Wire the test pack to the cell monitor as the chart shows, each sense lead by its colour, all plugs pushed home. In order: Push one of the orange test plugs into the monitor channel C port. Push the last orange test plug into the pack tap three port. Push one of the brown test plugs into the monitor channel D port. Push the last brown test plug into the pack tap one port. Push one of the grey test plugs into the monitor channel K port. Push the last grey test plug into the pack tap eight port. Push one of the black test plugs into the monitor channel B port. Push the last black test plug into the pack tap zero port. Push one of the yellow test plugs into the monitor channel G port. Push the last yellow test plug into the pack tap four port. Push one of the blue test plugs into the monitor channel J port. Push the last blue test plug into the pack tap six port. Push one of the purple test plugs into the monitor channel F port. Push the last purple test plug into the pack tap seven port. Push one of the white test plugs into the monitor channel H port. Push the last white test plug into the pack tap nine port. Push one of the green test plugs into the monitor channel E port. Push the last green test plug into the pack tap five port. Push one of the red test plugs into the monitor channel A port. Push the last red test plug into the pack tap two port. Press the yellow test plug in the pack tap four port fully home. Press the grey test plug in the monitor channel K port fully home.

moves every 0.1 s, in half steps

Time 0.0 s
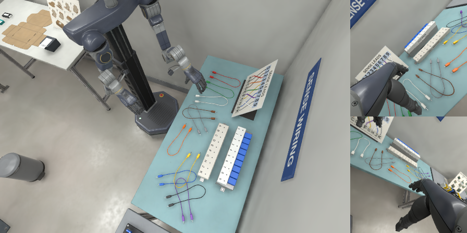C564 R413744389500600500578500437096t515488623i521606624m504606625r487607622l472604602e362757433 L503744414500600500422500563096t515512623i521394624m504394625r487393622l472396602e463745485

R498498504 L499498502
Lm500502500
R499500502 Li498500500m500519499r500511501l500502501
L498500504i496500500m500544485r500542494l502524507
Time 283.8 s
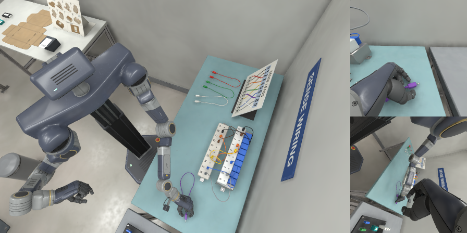C564 R378716258547582467558500581014t515526624i515568625m506543574r490540566l478539559e304728286 L482799238495582443400500510015t515474624i515432625m506457574r490460566l479461559e460744347

L500502504
Lt499497500i500503500
Lt499496500i500504500
Lt499495500
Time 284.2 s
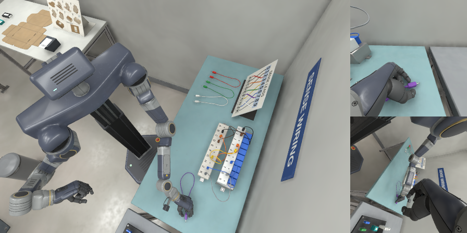C564 R378716258547582467558500581014t515526624i515568625m506543574r490540566l478539559e304728286 L482799238494582442400500510011t516471625i515434625m506457574r490460566l479461559e460745347

Lt499495500i500504500
Lt498495500i500504500
Lt498495500i500504500
Lt498495499i500504500
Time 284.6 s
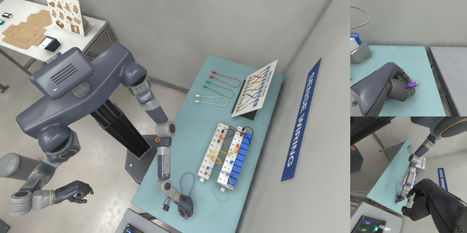C564 R378716258547582467558500581014t515526624i515568625m506543574r490540566l478539559e304728286 L482799238494582442400500510004t517467625i515439625m506457574r490460566l479461559e460745347

Lt498494499i500504500
Li500505500
Lt499493498i501507498
Lt501485494i503515494m500500497r500500497l500500498
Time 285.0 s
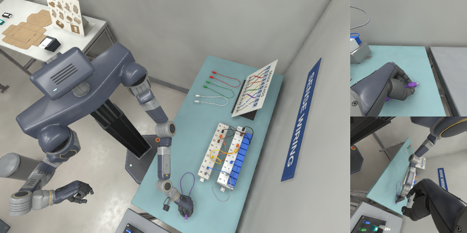C564 R378716258547582467558500581014t515526624i515568625m506543574r490540566l478539559e304728286 L482799238495582442400500510001t516465625i516441626m506457574r490460566l479461559e460745347

Lt502477490i504521490l501500497
Lm500500497r500500497
Lt501478491m500500497r500500497l501499497
Lm500500497
Lm500500497r500500497l500500498
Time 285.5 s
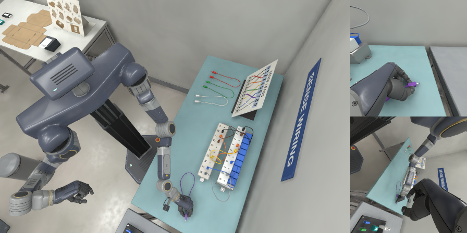C564 R378716258547582467558500581014t515526624i515568625m506543574r490540566l478539559e304728286 L482800238495582443400500510000t517463624i516442625m506456569r490460561l479460555e460745347

Lm500500497r500499497l500500498
hold
L499500502m500500497r500499498l500499498e490504498
Le474510500
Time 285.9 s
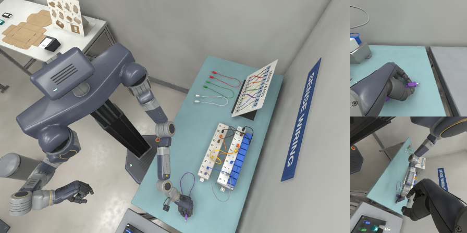C564 R378716258547582467558500581014t515526624i515568625m506543574r490540566l478539559e304728286 L482800238495582443400500510000t517463624i516441625m506456565r490459558l479460552e459745347

Le468512500
Lm500499498r500499499l500499499e466510499
Le466510499
Le467508497
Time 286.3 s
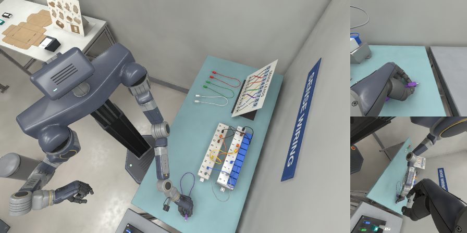C564 R378716258547582467558500581014t515526624i515568625m506543574r490540566l478539559e304728286 L482800238495582443400500510000t517463624i516441625m506455563r490458557l478459551e452747348

Li504521491r499499499e467506497
Le466504495
Le466502495
Le468500493
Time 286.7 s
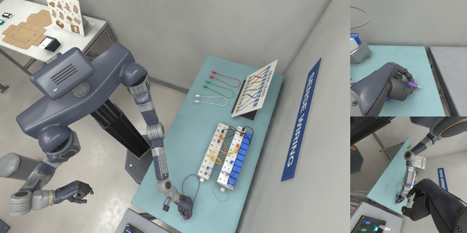C564 R378716258547582467558500581014t515526624i515568625m506543574r490540566l478539559e304728286 L482799237494582442400500510000t514461623i526443625m506455563r490458556l478459551e445749347

Le468500493
Le469498492
Le469496492
Le468496489
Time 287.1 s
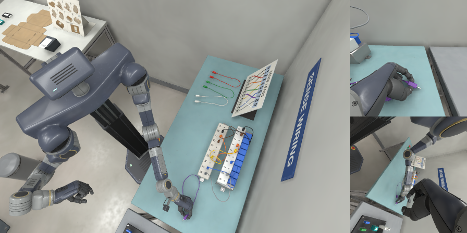C564 R378716258547582467558500581014t515526624i515568625m506543574r490540566l478539559e304728286 L482799238494582442400500510000t513461623i526443625m506455563r490458556l478459551e438748346

Le468494489
Le470492488
Le471490486
Le469488485
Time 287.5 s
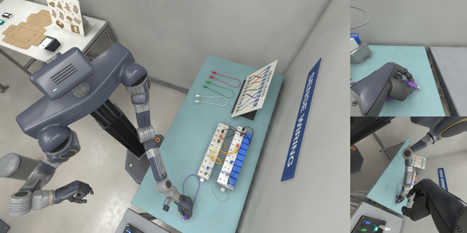C564 R378716258547582467558500581014t515526624i515568625m506543574r490540566l478539559e304728286 L482799238494582442400500510000t513461623i526443625m506455563r490458556l478459551e431747343

Le470486483
Le470486483
Le473484482
Le473480480
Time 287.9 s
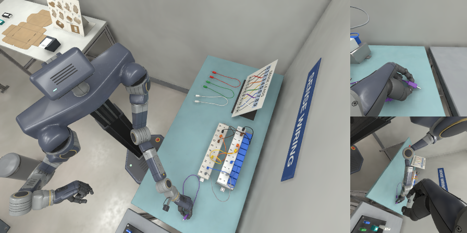C564 R378716258547582467558500581014t515526624i515568625m506543574r490540566l478539559e304728286 L482799238495582442400500510000t513461623i526443625m506455563r490458556l478459551e425744340

Le474478479
L500494504e475480481
L500472504e476486490
L501444503501502498500t506483494i493519492e476490496
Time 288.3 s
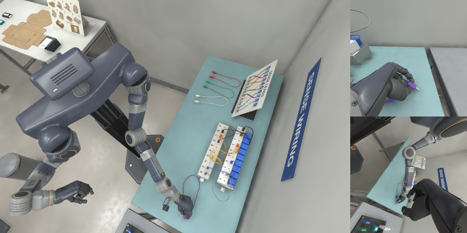C564 R378716258547582467558500581014t515526624i515568625m506543574r490540566l478539559e304728286 L482796238495582443400500510000t510459622i525443625m506455563r490458556l478459551e419740337

L500414504503506493500t508490497i492512495r500499499e473490498
L500398506505510489500t509495499i495509497e473488498
L498392506507514488500t507490497i502512496
L499392508508514486500t502486496i502514495
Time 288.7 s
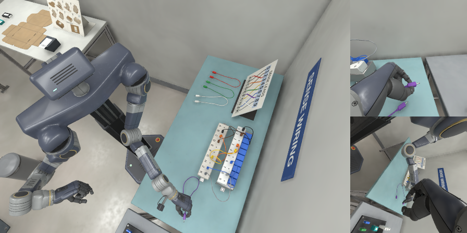C564 R378716258547582467558500581014t515526624i515568625m506543574r490540566l478539559e304728286 L482774239497585447402508518001t516464624i516441625m506455563r490457556l478459551e413738336

L501394509508514486500t499484494i502517493
L499394508507514488500t499482493i503519492
L499394508508514486500t500486495i503516494e489476480
L498394510508514486500t499491497i502510497e490470477
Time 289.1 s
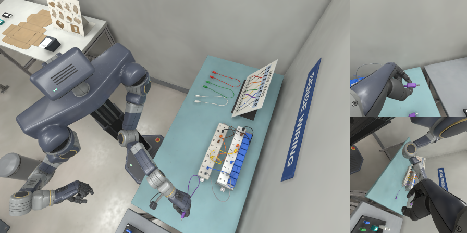C564 R378716258547582467558500581014t515526624i515568625m506543574r490540566l478539559e304728286 L482751240501588452406517529000t511464624i516442625m506455563r490457556l478459551e411734334

L498394510508514486500e494468474
L500394511508514486500t500491497e497466471
L500394511507516488500e502464468
L500394511507514488500e502458468
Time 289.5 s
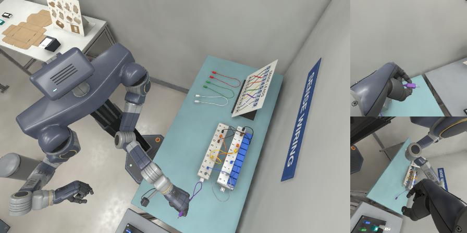C564 R378716258547582467558500581014t515526624i515568625m506543574r490540566l478539559e304728286 L482728242505590457412524541000t509464623i517442625m506455563r490457556l478459551e410727328

L500394511508514486500e503454467
L498394510508514486500e505450467
L497394512506514485500e507448468
L496396516506514485500e506446470
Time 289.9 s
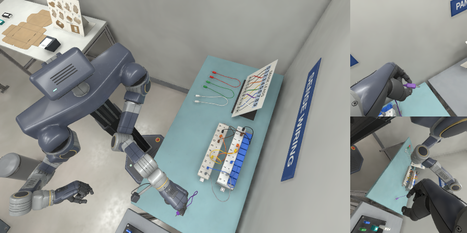C564 R378716258547582467558500581014t515526624i515568625m506543574r490540566l478539559e304728286 L481708244510591461419530550000t509464623i517442625m506455563r490457556l478459551e410716321

L491398522508516486500
L484406534509518484500
L471424555509518482500
L459444574509518482500t503490497
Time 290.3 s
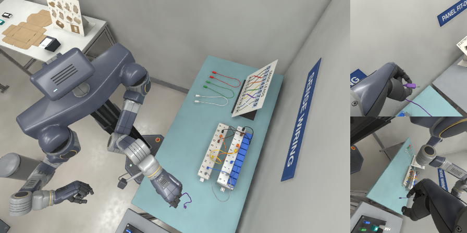C564 R378716258547582467558500581014t515526624i515568625m506543574r490540566l478539559e304728286 L477687253518592466432537563000t509464623i517442625m506455563r490457556l478459551e410707317

L450468585509516484500t503488496i502512495e463504517
L446486590508516486500t503485495i502515494e458514524
L447496593510516487500t503483494i502517493e452512528
L456502597510514487500t504481493i502518492e458512528
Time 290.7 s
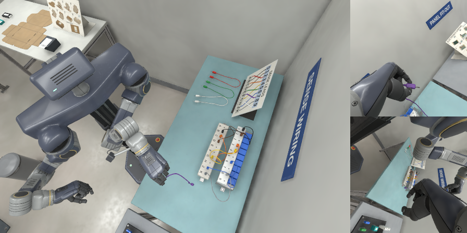C564 R378716258547582467558500581014t515526624i515568625m506543574r490540566l478539559e304728286 L466684273524592469444540573000t507463623i516443625m506455563r490457556l478459551e401709322

L465502600510514487500t505479492i503520491e471512523
L476504605512514487500i504521491e481508514
L486504607513512488500e480490507
L494502605515512489500e462458508
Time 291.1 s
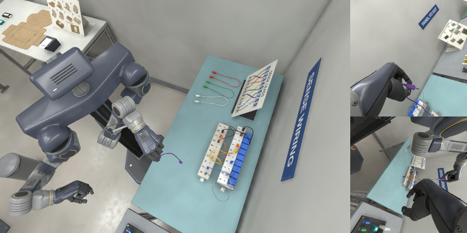C564 R378716258547582467558500581014t515526624i515568625m506543574r490540566l478539559e304728286 L462684295531591473456539581000t505463623i516444624m506455563r490457556l478459551e396710325

L500502606521512491500e455430505
L503506603526512495500e488430487
L507510598532510500500
L511516589535508504500
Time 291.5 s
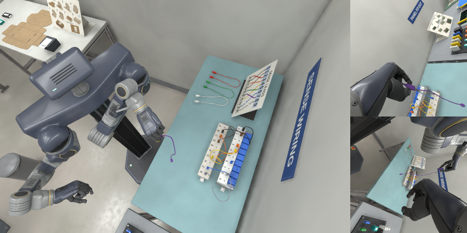C564 R378716258547582467558500581014t515526624i515568625m506543574r490540566l478539559e304728285 L463685314532594486464526589000t504463623i517445624m506455563r490457556l478459551e393696323

L510524575536508506500
L508534559538508507500e510468491
L504548543537508509500e488482508
L503562529537508511500e476498516
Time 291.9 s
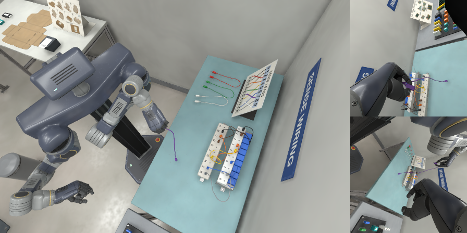C564 R378716258547582467558500581014t515526624i515568625m506543574r490540566l478539559e304728286 L464695329526596512470496595000t503463622i517445624m506455563r490457556l478459551e394689321

L504578517534510512500e464506524
L510590506532512511500e457500530
L519598501527514507500e459490531
Re499500502 L529598499520516504500t510479493i503517492e479482515
